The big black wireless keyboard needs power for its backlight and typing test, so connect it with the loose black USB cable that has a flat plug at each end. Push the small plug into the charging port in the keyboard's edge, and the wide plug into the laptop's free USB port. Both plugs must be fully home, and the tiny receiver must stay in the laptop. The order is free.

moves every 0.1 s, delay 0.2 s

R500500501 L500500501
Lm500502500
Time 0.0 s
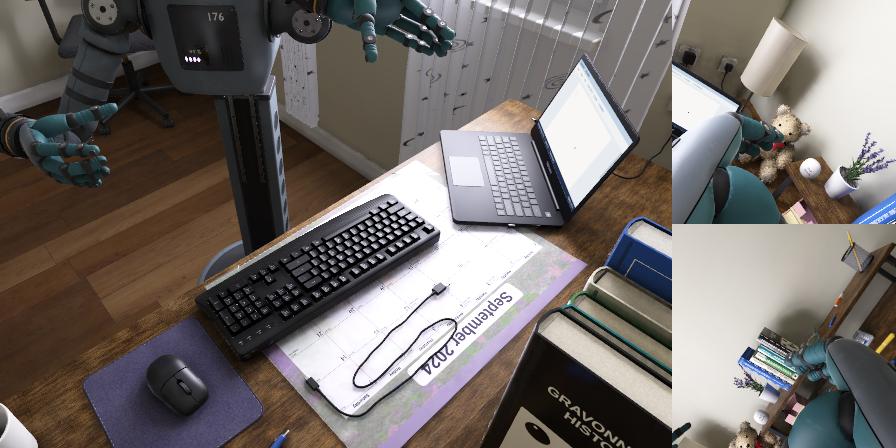C545 R418597396598483513513497401096t515488623i521606624m504606625r487607622l472604602e363647468 L524573410541534416410500456096t515512623i521394624m504394625r487393622l472396602e529540477

Li498500500m500519499r500511501l500502501
Li496500500m500544485r500542494l502524507
Li495500500m502555462r502563467l506554496
Lm502540457r503550448l507561468
Li498500500m502517470l505538455
Ll501510465
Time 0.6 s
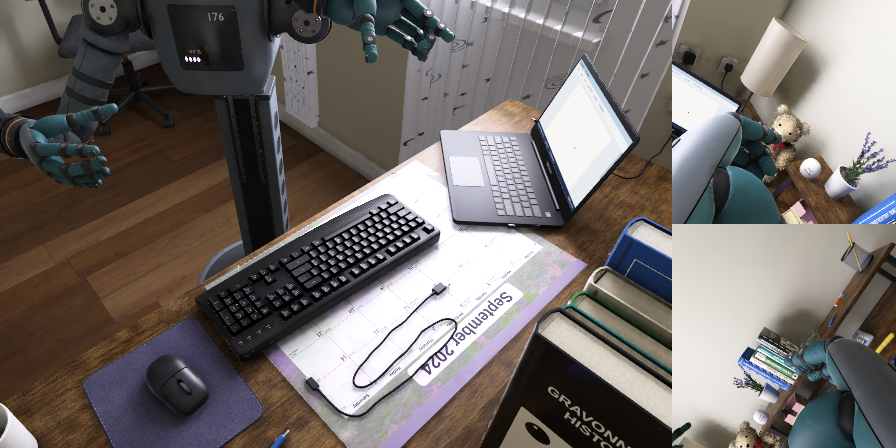C545 R418597396598483513513497401096t515488623i521606624m504606625r487607622l472604602e363647468 L524573410541534416410500456086t515512623i518395624m504429617r487424620l473412608e529540477

Lm500501494l500500486
Lm500500495r500499495l501500495
Ll500499497
L500502501500500502500r500500498l501500499
L500505501500500504500r500500499l500499499
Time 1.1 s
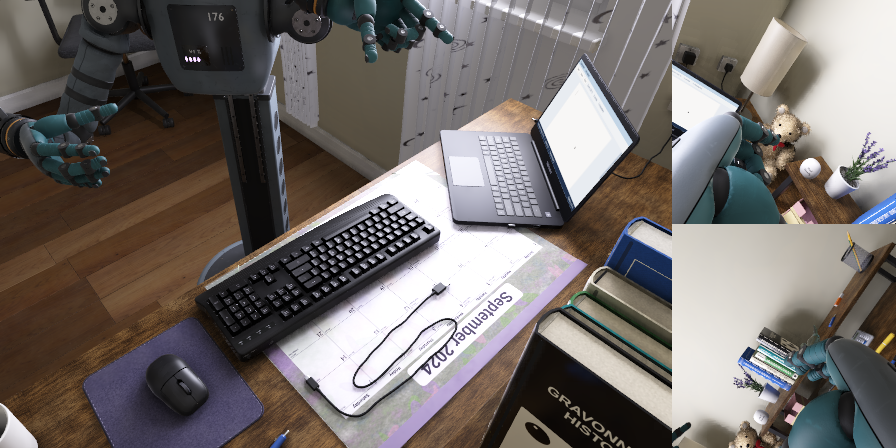C545 R418597396598483513513497401096t515488623i521606624m504606625r487607622l472604602e363647468 L524573410541534416410500456072t515512623i515395624m506457576r490460569l479462562e529540477

L500509500501501507500e502501502
L500513499502501510500e502501504
L500516499501501512500e504503504
L498519499501501515500e506505504
L496522499501501519500e508506505
